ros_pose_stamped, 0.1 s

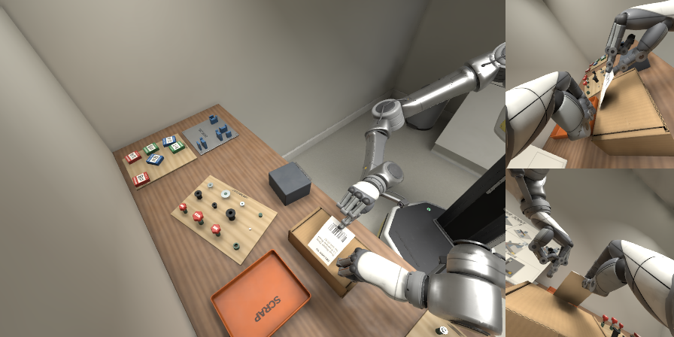R 804 125 154, 77 42 -48, 43 22 88, 0, tips 17 43 134, 18 54 135, 7 48 67, -11 46 60. L 829 226 122, 27 -26 -93, -67 64 -37, 0, tips 23 -48 86, 19 -52 134, 7 -47 81, -11 -44 72. Base. Camera 1051 384 748, -6 -65 -75, -98 18 -8
right_pose: {position: {x: 0.8041, y: 0.1251, z: 0.1542}, orientation: {x: 0.444, y: 0.736, z: 0.441, w: 0.259}}
right_gripper: {position: 0.0000}
right_thumb: {thumb_x: 0.0173, thumb_y: 0.0428, thumb_z: 0.1338}
right_index: {index_x: 0.0181, index_y: 0.0543, index_z: 0.1352}
right_middle: {middle_x: 0.0069, middle_y: 0.0484, middle_z: 0.0674}
right_ring: {ring_x: -0.0109, ring_y: 0.0464, ring_z: 0.0599}
left_pose: {position: {x: 0.8287, y: 0.2262, z: 0.1223}, orientation: {x: -0.389, y: 0.901, z: -0.175, w: 0.076}}
left_gripper: {position: 0.0000}
left_thumb: {thumb_x: 0.0226, thumb_y: -0.0480, thumb_z: 0.0864}
left_index: {index_x: 0.0186, index_y: -0.0516, index_z: 0.1345}
left_middle: {middle_x: 0.0069, middle_y: -0.0475, middle_z: 0.0806}
left_ring: {ring_x: -0.0110, ring_y: -0.0436, ring_z: 0.0716}
base: {forward: 0.0000, left: 0.0000, turn_left: 0.000}

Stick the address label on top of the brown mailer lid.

right_pose: {position: {x: 0.8026, y: 0.1250, z: 0.1475}, orientation: {x: 0.460, y: 0.759, z: 0.400, w: 0.231}}
right_gripper: {position: 0.0005}
right_thumb: {thumb_x: 0.0173, thumb_y: 0.0542, thumb_z: 0.1294}
right_index: {index_x: 0.0209, index_y: 0.0414, index_z: 0.1299}
right_middle: {middle_x: 0.0069, middle_y: 0.0484, middle_z: 0.0678}
right_ring: {ring_x: -0.0109, ring_y: 0.0463, ring_z: 0.0602}
left_pose: {position: {x: 0.8287, y: 0.2266, z: 0.1222}, orientation: {x: -0.389, y: 0.901, z: -0.174, w: 0.076}}
left_thumb: {thumb_x: 0.0226, thumb_y: -0.0484, thumb_z: 0.0869}
left_index: {index_x: 0.0185, index_y: -0.0522, index_z: 0.1351}
left_middle: {middle_x: 0.0063, middle_y: -0.0471, middle_z: 0.0803}
base: {forward: 0.0001, left: 0.0000, turn_left: 0.000}
